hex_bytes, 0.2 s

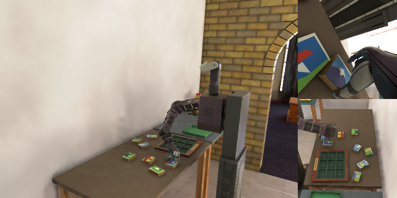R 181 731 1471, -19 92 -34, 87 0 -49, 47, tips 12 -1 105, 12 80 105, 5 37 62, -9 34 56, -18 33 50. Base. Camera 767, 1 21 98, 100 -3 0

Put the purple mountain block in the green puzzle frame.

80580886D8008008006C3800800800800800800800800800800800800800800800800800800
